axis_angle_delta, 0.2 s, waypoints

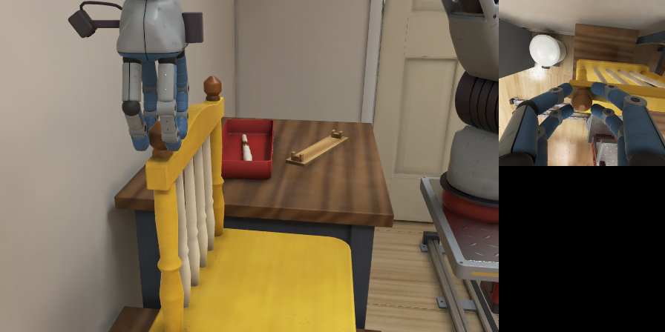R 806 365 1012, 0 0 -100, 12 -99 0, 26, tips 18 -21 147, 18 21 147, -18 21 147, -18 -21 147. Base. Camera 619 913 1191, 14 -92 -36, -99 -15 0

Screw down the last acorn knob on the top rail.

position: 0.0 0.0 0.0; rotation: 0.00 0.00 1.00 29.0; gripper: 2.6; thumb: 0.0 0.0 0.0; index: 0.0 0.0 0.0; middle: 0.0 0.0 0.0; ring: 0.0 0.0 0.0
base: 0.0 0.0 0.0
